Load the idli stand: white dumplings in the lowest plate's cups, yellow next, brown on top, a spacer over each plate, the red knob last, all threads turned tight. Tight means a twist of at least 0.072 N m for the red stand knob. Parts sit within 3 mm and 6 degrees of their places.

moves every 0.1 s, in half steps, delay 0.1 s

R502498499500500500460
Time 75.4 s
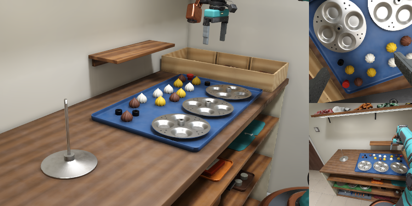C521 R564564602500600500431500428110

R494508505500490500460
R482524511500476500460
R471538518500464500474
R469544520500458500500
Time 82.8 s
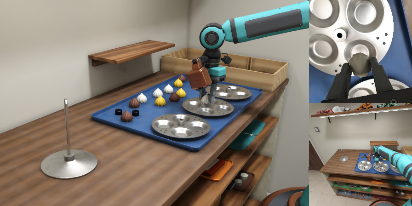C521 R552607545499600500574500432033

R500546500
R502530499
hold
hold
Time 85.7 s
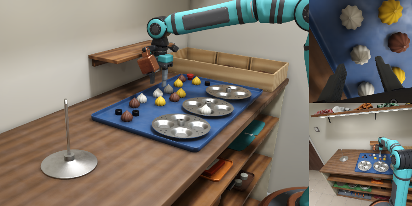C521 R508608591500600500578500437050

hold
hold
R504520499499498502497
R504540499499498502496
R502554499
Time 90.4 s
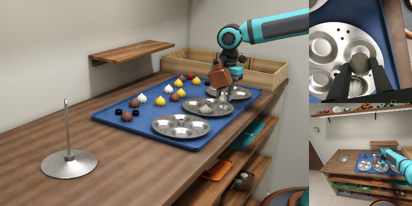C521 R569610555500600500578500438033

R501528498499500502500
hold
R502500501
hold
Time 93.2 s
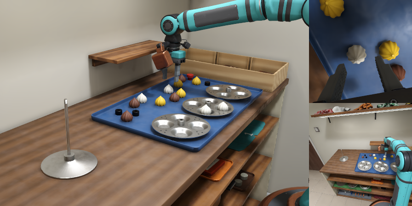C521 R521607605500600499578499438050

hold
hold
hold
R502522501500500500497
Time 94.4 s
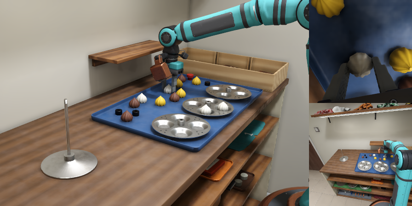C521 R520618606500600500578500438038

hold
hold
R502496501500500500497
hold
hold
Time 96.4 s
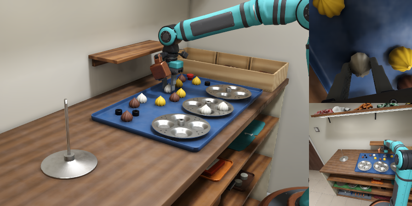C521 R520615606500600500578500438033

R547430462500472500500
R566450447500464500500
R575468439500462500500
R580484437500462500500
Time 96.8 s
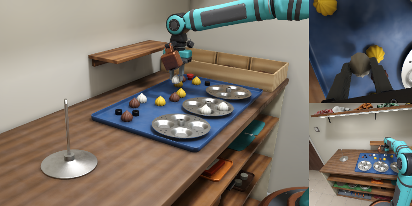C521 R529604598500600500588500452033

R581492435500460500500
R581496435500460500500
R581496433498460499500
R581498435498462499500
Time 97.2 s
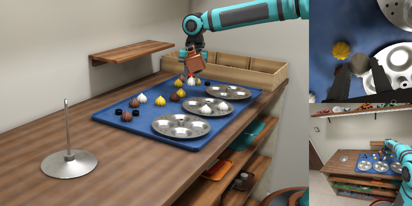C521 R544603586500600500597500477033

R580504437500462500500
R569514444500466500500
R556520454500470500500
R533516473499482498500
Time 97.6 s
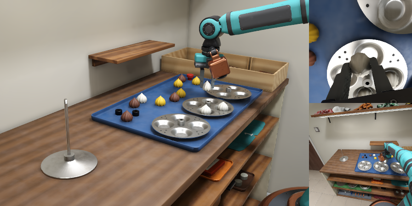C521 R558604575499600500600501500033

hold
R503500497
hold
hold
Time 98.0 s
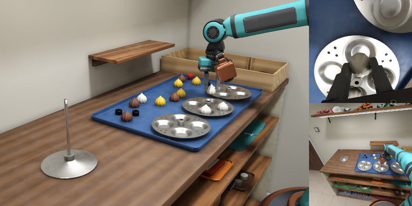C521 R560606573500600500600500506033

R502520499499500502500
R502540499
R502552499
R502546499
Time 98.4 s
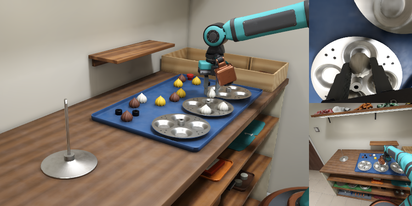C521 R560611573500600500600500506033

R502528499
hold
hold
R502498501
hold
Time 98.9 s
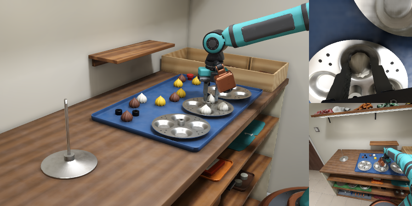C521 R561616573500600500600500506033

hold
hold
R501498498500500500518
hold
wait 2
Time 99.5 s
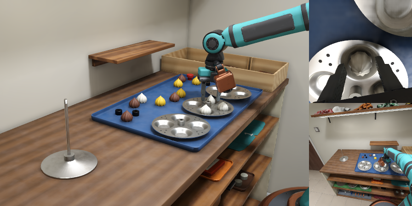C521 R560616573500600500600500506051

R498480499502500501500
R489448501
R464430502504498501500
R429436501508498500500
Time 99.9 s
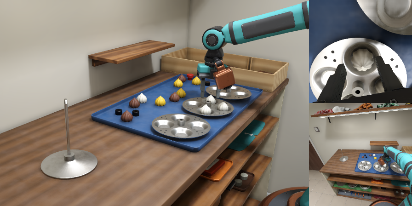C521 R559611573500600501600500506051

R395458502510498501500
R376478502513496500500
R372488503512496502500
R372494503514496502500
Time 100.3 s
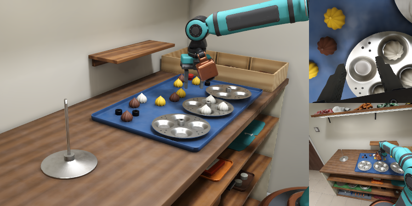C521 R540604573500600507600500508051

R374494503513496504500
R374496501514496502500
R374498503512496502500
R374500503512496502500
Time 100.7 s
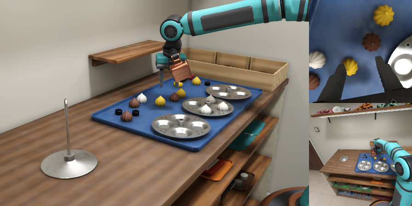C521 R515603574499599516599500510051

R384508502511496503500
R403518502511496503500
R435520501
R468512503
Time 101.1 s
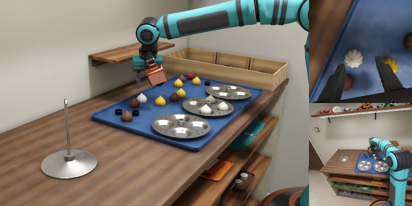C521 R494606574498597523599500513051

R491500502501500502500
R502496501
hold
hold
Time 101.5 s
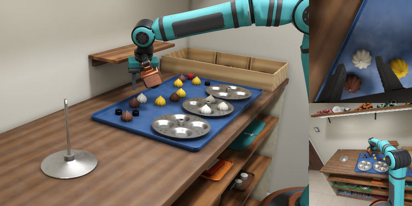C521 R492607574497597524599500513051

hold
hold
R504496501
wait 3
R502518499500500500497
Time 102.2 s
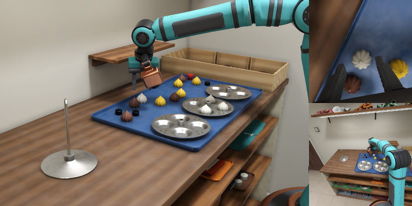C521 R492607574497597524599500513051

R502540499
R502554499502500501497
R502548499
R504528499500500500497
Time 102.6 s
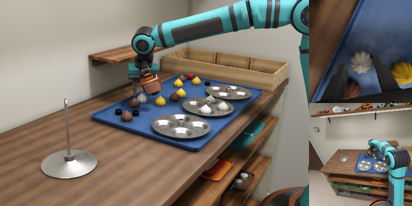C521 R492614574497597524599500513045

R504512499
R502500499500500500497
hold
hold
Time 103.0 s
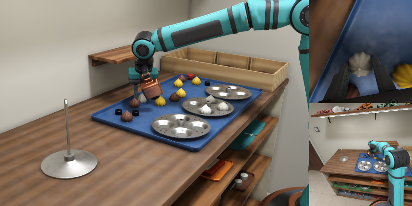C521 R492617574497597524599500513039

hold
hold
hold
R502498501500500500497
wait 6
R502496501500500500497
hold
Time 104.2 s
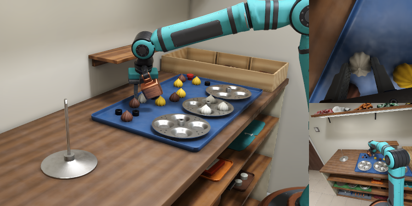C521 R492617574497597524599500513036

hold
hold
R504468499
R511438497500502500500
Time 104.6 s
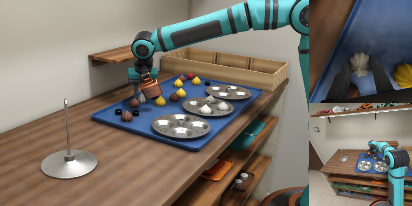C521 R492617574497597524599500513034

R533422493499514502500
R560430489499526502500
R582450483500536500500
R594468480500538500500
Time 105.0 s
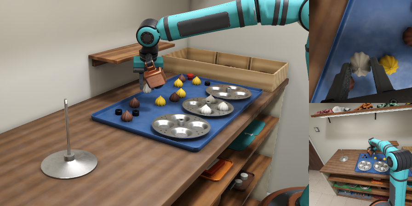C521 R499605573499597524600501502034

R601484478500538500500
R603490479500538500500
R603494479501540498500
R601496478500540500500
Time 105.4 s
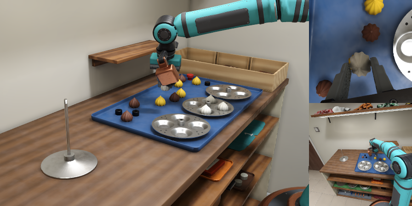C521 R517602569505597524597501477034

R601500478498538499500
R601502478498538499500
R589512481500534500500
R572520484501530498500
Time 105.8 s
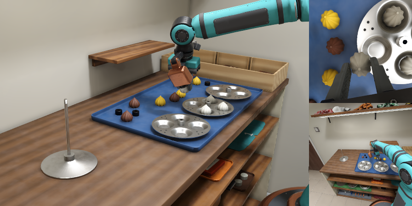C521 R535603565511597522589501454034

R545516491501518498500
hold
R504498499500502500500
hold
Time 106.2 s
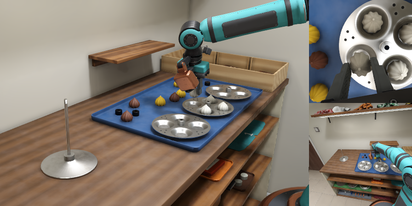C521 R543605563514597521583500444034

hold
R502520501
R502542501
R502554501
R502548499
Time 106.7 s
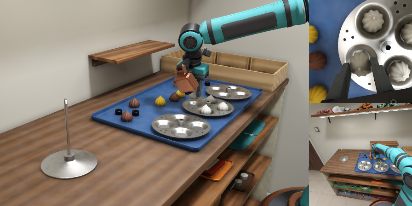C521 R542609563514597521583500444034

R502528499
R502512499
hold
hold
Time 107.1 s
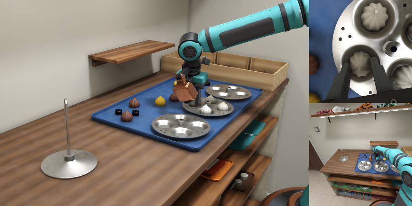C521 R542616563514597521583500444034

hold
R502496501498500501516
hold
hold
hold
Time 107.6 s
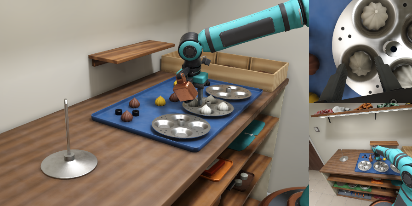C521 R542616563513597520583500444050

R504484499
R504456499502502501500
R511440497502510499500
R518444495505522497500
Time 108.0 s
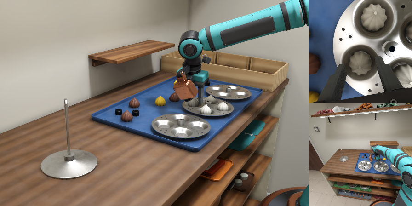C521 R543613563513597520583500444050

R528460492506532494500
R536474490506538494500
R543486488506538494500
R546494485506538494500
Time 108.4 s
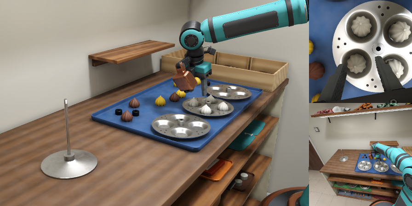C521 R547605562520596520572500430050

R544504486507538492500
R535516488505538491500
R526520491504530493500
R514512494501518496500
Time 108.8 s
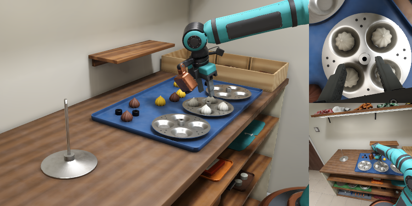C521 R554606560529594518552500415050

hold
R502498501
hold
hold
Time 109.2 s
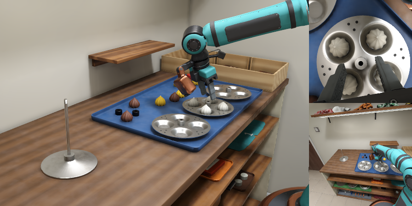C521 R556607559532593516545500411050

hold
R502516499500500500494
R502532499
R502542501500498500494
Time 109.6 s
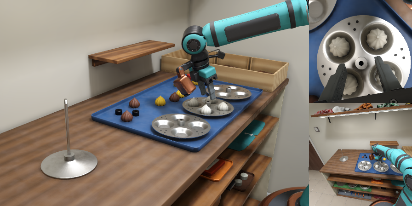C521 R556608559532593516545500411044

R502536501
R502522499501500502494
R502508499
R502498499500500500494
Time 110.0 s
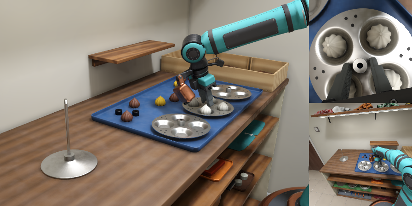C521 R556615559532593517546500411032

hold
R500498500500500500494
R502498501
R502498501500500500494
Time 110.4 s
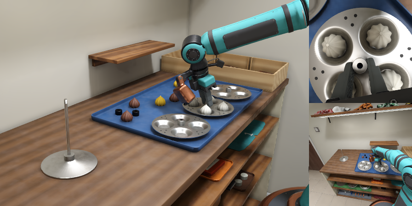C521 R556615559532593517546500411024

hold
R502494501
R502478501
R502460501
R502440499
R502434499
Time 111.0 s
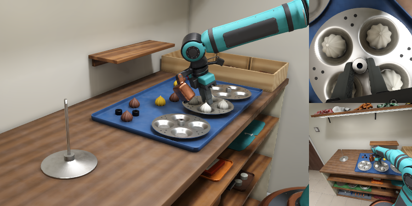C521 R556613559532593516546500411024

R502450499
hold
hold
hold
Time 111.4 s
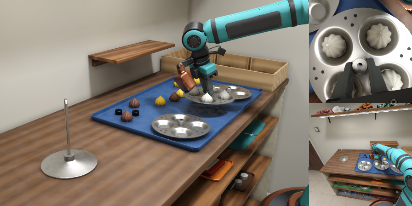C521 R556604559532593516546500411024

hold
R480486477500512500490
R454474453500524500500
R429466430500534500500
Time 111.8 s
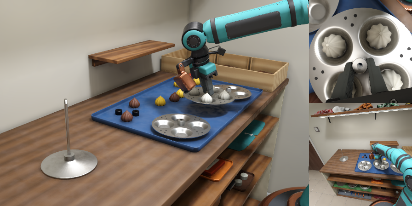C521 R555604558532593516544500410024

R421462422500538500500
R419460417500540500500
R417458416500542500500
R417458416499542502500
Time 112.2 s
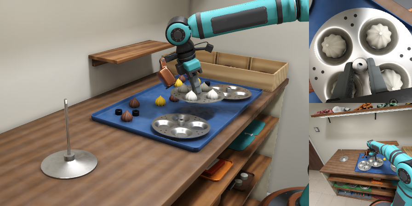C521 R541598544535593508522500402024

R417458416499542502500
R417458414500542500500
R415458414498542499500
R415458414498542499500
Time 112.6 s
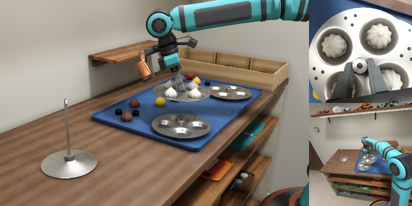C521 R525590529536593499495501400024

R415458416499544502500
R415456416500544500500
R415456416500542500500
R413458415498542499500
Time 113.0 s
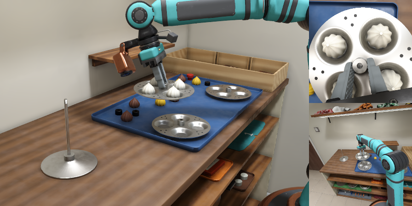C521 R509583513534593489468501405024

R415458416498542501500
R415458416499542502500
R414458418499542502500
R412458417500542500500
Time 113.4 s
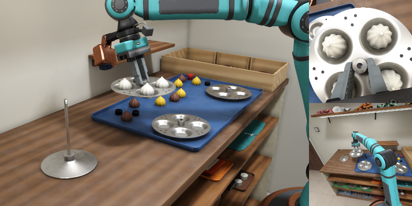C521 R492576497530593481444501417024

R412458417498542499500
R413460415498542499500
R413460415498542501500
R412464417499544502500
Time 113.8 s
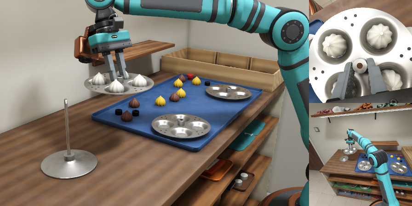C521 R476569481524593473424501435024

R410466416499542502500
R411476414498542499500
R412486417498540499500
R425506429498538499500
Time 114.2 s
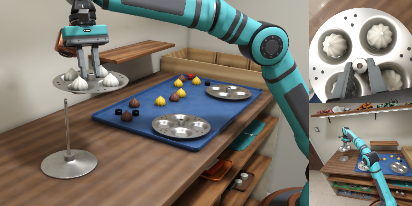C521 R459564465515594468409500458024

R445520448499532502500
R472518468
R491504487499508502500
hold
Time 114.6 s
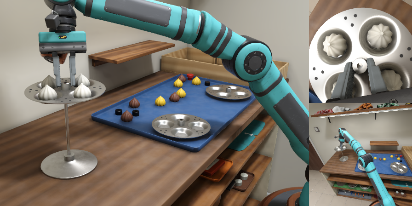C521 R447567454508594466402500478024

R503496503
hold
hold
R504500501
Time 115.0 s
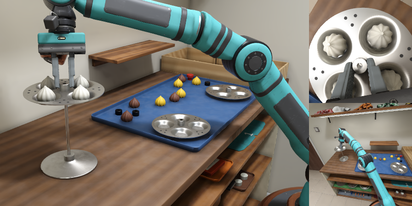C521 R446567454508594465402500479024

R504504501
R504506501498500499500
R504506501
R504508501
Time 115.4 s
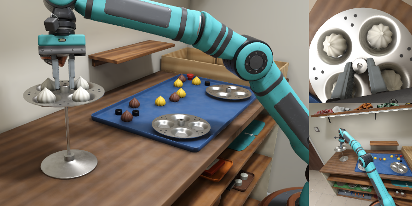C521 R446569454508593465402500479024

R504508501
R504508501
R502508501
R502506501
